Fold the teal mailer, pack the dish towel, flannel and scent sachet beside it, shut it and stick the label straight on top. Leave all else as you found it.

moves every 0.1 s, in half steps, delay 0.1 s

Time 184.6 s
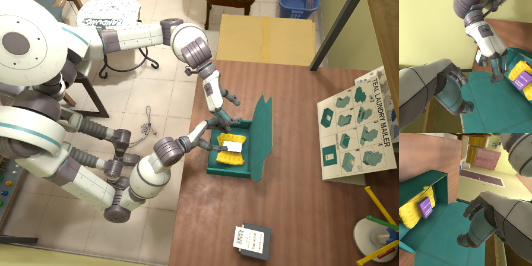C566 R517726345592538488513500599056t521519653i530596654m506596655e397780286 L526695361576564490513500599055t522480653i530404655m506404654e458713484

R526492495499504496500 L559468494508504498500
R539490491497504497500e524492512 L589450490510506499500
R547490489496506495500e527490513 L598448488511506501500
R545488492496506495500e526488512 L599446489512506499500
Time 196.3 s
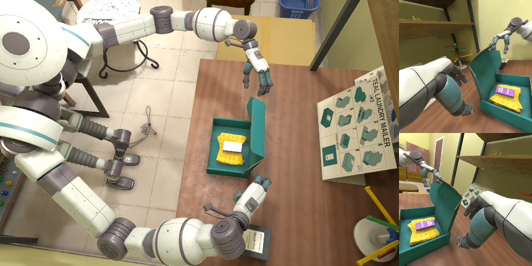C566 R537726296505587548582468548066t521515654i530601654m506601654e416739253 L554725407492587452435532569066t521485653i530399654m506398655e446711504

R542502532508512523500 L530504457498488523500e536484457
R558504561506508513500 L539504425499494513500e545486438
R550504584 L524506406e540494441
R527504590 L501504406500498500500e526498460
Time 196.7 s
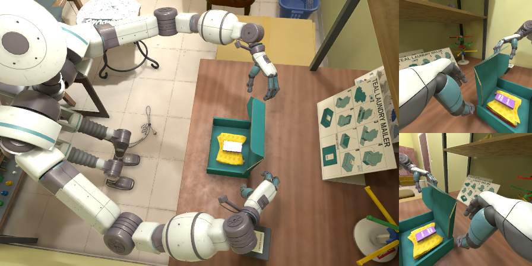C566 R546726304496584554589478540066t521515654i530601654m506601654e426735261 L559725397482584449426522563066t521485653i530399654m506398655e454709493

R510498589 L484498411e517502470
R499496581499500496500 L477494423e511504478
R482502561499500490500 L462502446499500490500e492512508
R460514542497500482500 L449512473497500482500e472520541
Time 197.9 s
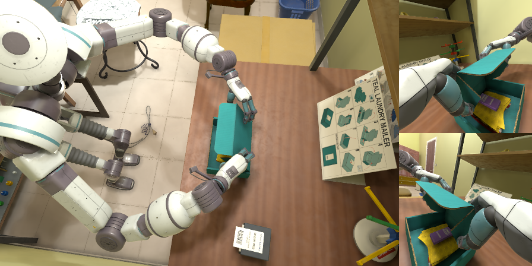C566 R526743328516585550582460541066t521515652i530601654m506601654e401761259 L534742380501585447432540562066t521485653i530398654m506398655e439720509

R491538496t501501501 L491538507t501500501
R498516499501498502500
Ri500499500 L502504499i499503501
R502502499i500498500 L502504499
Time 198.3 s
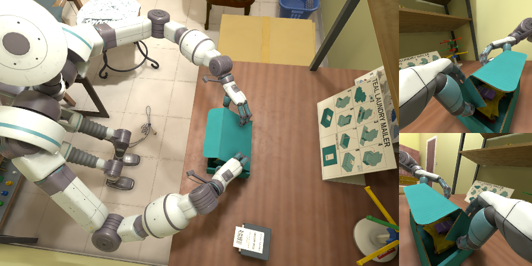C566 R524749327515585551582461541068t521514653i530602654m506601654e398763259 L532748381500585447432539562068t521486654i531397654m506398655e437722509

R501502498 L503502503i499502500m500501499
R500502484i499498500 L508500521t501495499i499503499m500502499
R496502470t501503500 L513492538501500502500t501494499i499504499
R497500474i499497500 L512460542501500504500t500495499i500505500m500502500
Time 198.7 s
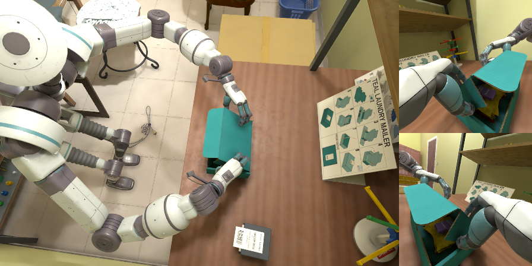C566 R524749325514585551582461542068t522514653i530603655m506601654e397762257 L533748384500585447432539562065t522484653i530398654m506400654e436722511

Rt500501500 L501430535502500508500t500503500i500500501m500499500e500462516
Rt500499500 L473412528501500512500i500498500e495448526
Rt499499500i500497500 L441414520502500514500i500498500e481448538
L424418517502500516500e478452539
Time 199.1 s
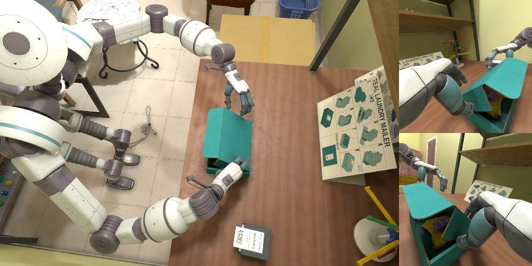C566 R524749323514585551582461541066t522516653i529602655m506601654e397762257 L530734390495585448430534562065t522485653i530399655m506399654e434713516

L424422511502500516500e482454532
L432438479502502514500
L440456442501502510500
Ri500497500 L454482409502502506500
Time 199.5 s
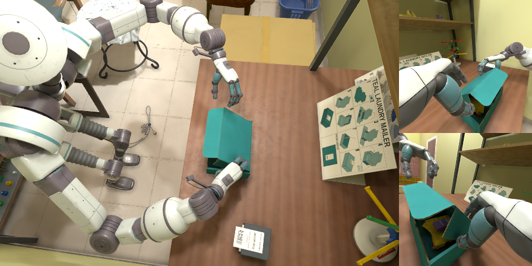C566 R523749323514585551582461541066t521515653i529601655m506601654e397762257 L514720389487585449427527563066t522485653i530398655m506399654e433706520

L467498395
L473506387e554506441
Ri501497500 L476508388e553506438
L480516398e549510437
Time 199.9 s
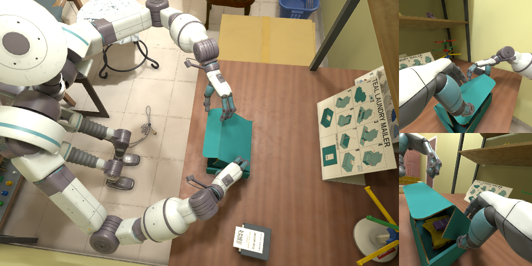C566 R524749323514585551582461541065t521515653i530601655m506601654e397762257 L508719368485585450426525563066t522485653i530398655m506399654e444708508

L486524411499500496500
Ri500497500 L493522444
hold
hold
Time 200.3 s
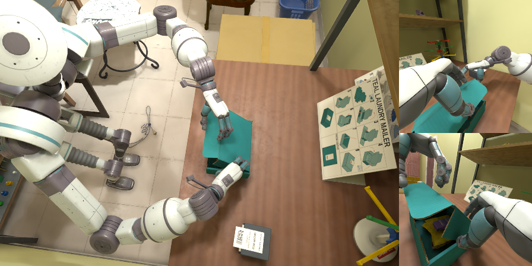C566 R524749323514585551582461541065t521515653i531601655m506601654e397762257 L505723352486585450427526563066t522485653i530398655m506399654e449710500

Ri499497500
L502502499
L511518493
L518534489
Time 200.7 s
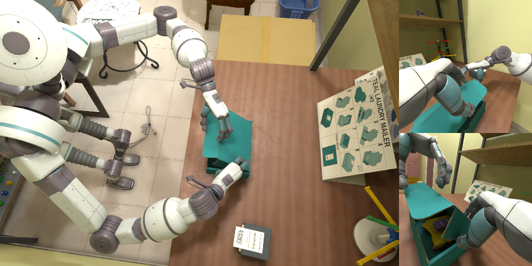C566 R523749323514585551582461541065t521515653i530601655m506601654e397762257 L506723352487585449427526563066t522485653i530398655m506399654e449711500

L522540490499500496500
R505500496 L521534492498500492500
R537492484 L511522495t499500500
R573486472i500498500 Lt499499500
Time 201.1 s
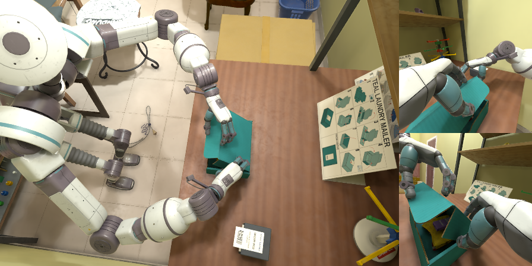C566 R524749322514585551582461541065t521515653i530600655m506601654e399761257 L509731350489585449428529563067t522486653i530398655m506399654e449715498

R599494469499500498500i500501500 L502502499
R609514474499502496500i500502500 Lt499499500
R612526476499502496500i500502500
R609528480499502496500 Lt498498500
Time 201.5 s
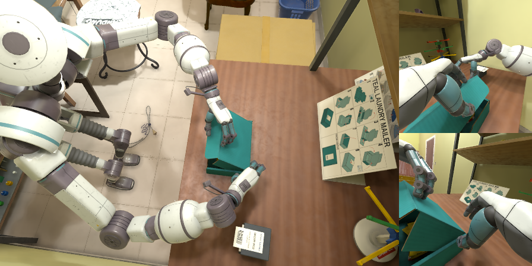C566 R544750317515585551582460542065t521515653i530600655m506601654e414754265 L510731350489585449428529563067t522486653i530398655m506399654e449715498

R598528500i500501500
R583528529499502496500
R554524568
R528520600
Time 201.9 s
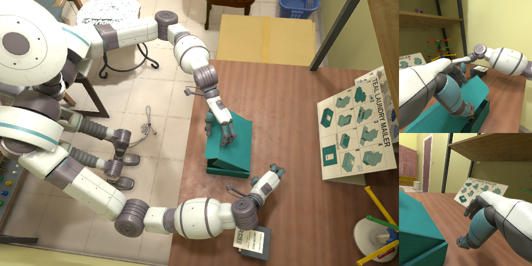C566 R563756319516584552581459541065t521515653i530601655m506601654e427749276 L510731350489585449428529563067t522486653i530398655m506399654e449715498

R511518615
R506516612
R492514593 L504504499
R481510567 L508510498499500498500
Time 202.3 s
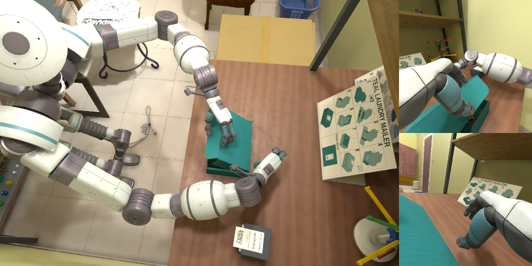C566 R565759341517585551581459541065t521515653i530601655m506601654e429753286 L510731350489585448428529563066t521485653i530398655m506399654e449715498

R482506534 L515524496500500494500
L521540492499500490500e498516494
L517552493499500488500e493522498
L510556497496498487500t499498500e487530504
